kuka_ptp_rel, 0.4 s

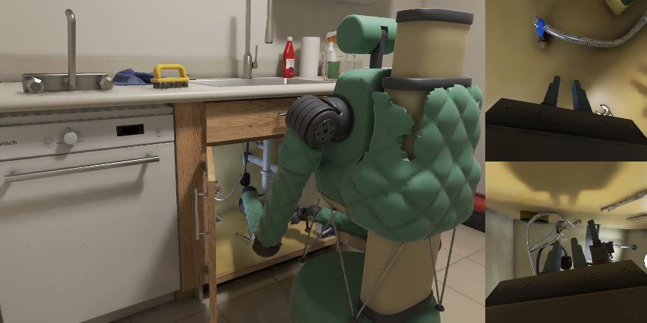R joints -14 10 -18 108 -14 -26 4, 639 -126 93, 91 17 -38, -29 92 -27, 20. L joints 18 4 -27 80 17 -75 150, 778 -3 28, 26 -24 -94, -81 -58 -8, 24. Torso joints 283. Base. Camera -741 991 906, 82 -50 -28, -52 -85 1

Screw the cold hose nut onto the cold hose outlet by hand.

R: PTP_REL {A1 -0.03, A2 0.02, A3 0.00, A4 0.14, A5 0.00, A6 -0.07, A7 -0.01}
L: PTP_REL {A1 10.89, A2 -5.35, A3 2.86, A4 -17.47, A5 1.98, A6 -12.73, A7 5.54}
